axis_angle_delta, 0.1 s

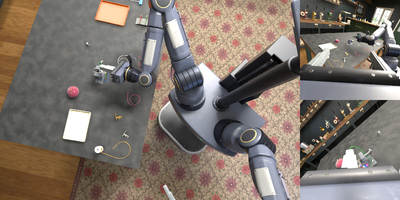R 306 -518 121, 47 -86 -19, -78 -31 -55, 0. L 509 22 235, -24 -97 -7, -96 23 13, 110. Camera 374 -132 960, -14 -14 -98, -72 69 1

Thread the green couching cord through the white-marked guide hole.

right position: 0.1 0.2 -1.0; rotation: -0.70 0.71 0.10 2.5; gripper: 0.1
left position: 0.0 0.0 0.0
